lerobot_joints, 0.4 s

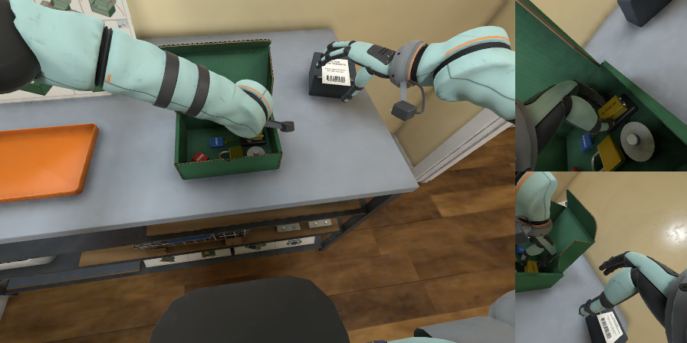R joints 39 84 -23 126 77 -39 35, 516 -221 1010, 37 27 -89, 72 52 46, 70, tips 12 -2 105, 18 81 106, 3 80 106. L joints 114 23 -108 93 81 -72 130, 529 -50 859, 0 0 -100, -100 -1 0, 21, tips 13 -22 105, 18 -54 106, 4 -56 105. Torso joints 200. Base. Head -8 50. Camera 160 -13 1304, 49 -9 -86, -14 -99 2
{"right_j1.pos": 39.3, "right_j2.pos": 84.3, "right_j3.pos": -23.2, "right_j4.pos": 125.5, "right_j5.pos": 77.2, "right_j6.pos": -38.7, "right_j7.pos": 34.7, "right_grip.pos": 87, "right_thumb_x.pos": 11.9, "right_thumb_y.pos": -1.9, "right_thumb_z.pos": 105.0, "right_index_x.pos": 18.2, "right_index_y.pos": 81.1, "right_index_z.pos": 105.8, "right_middle_x.pos": 3.5, "right_middle_y.pos": 80.4, "right_middle_z.pos": 105.7, "left_j1.pos": 113.6, "left_j2.pos": 23.0, "left_j3.pos": -108.5, "left_j4.pos": 93.2, "left_j5.pos": 80.9, "left_j6.pos": -71.7, "left_j7.pos": 129.7, "left_grip.pos": 26, "left_thumb_x.pos": 13.0, "left_thumb_y.pos": -21.7, "left_thumb_z.pos": 104.6, "left_index_x.pos": 18.4, "left_index_y.pos": -54.4, "left_index_z.pos": 105.5, "left_middle_x.pos": 3.6, "left_middle_y.pos": -55.8, "left_middle_z.pos": 105.1, "t1.pos": 200.3, "forward.pos": 0.0, "left.pos": 0.0, "turn_left.pos": 0.0, "pan.pos": -8.0, "tilt.pos": 49.5}

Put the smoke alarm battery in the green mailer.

{"right_j1.pos": 39.3, "right_j2.pos": 84.3, "right_j3.pos": -23.2, "right_j4.pos": 125.5, "right_j5.pos": 77.2, "right_j6.pos": -38.7, "right_j7.pos": 34.7, "right_grip.pos": 87, "right_thumb_x.pos": 12.2, "right_thumb_y.pos": -1.4, "right_thumb_z.pos": 105.0, "right_index_x.pos": 18.2, "right_index_y.pos": 81.0, "right_index_z.pos": 105.8, "right_middle_x.pos": 3.4, "right_middle_y.pos": 80.4, "right_middle_z.pos": 105.6, "left_j1.pos": 113.3, "left_j2.pos": 22.9, "left_j3.pos": -108.6, "left_j4.pos": 93.2, "left_j5.pos": 80.5, "left_j6.pos": -71.6, "left_j7.pos": 130.0, "left_grip.pos": 7, "left_thumb_x.pos": 14.7, "left_thumb_y.pos": -42.5, "left_thumb_z.pos": 97.7, "left_index_x.pos": 17.4, "left_index_y.pos": -40.9, "left_index_z.pos": 101.2, "left_middle_x.pos": 3.7, "left_middle_y.pos": -48.1, "left_middle_z.pos": 102.5, "t1.pos": 200.4, "forward.pos": 0.0, "left.pos": 0.0, "turn_left.pos": 0.0, "pan.pos": -7.9, "tilt.pos": 49.5}
